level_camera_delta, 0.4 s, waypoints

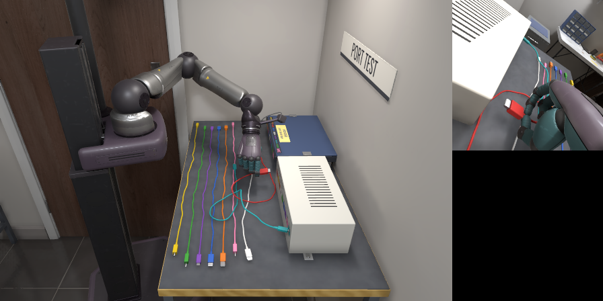R 90 657 911, 4 100 -9, -13 -8 -99, 0, tips 20 38 106, 21 52 108, 6 45 63, -10 42 56, -22 41 51. Base. Camera 710, -1 52 85, 100 1 0

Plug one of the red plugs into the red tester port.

R508503500500499500500t499510494i500490493m500500500r500500500l500500500 B500500500
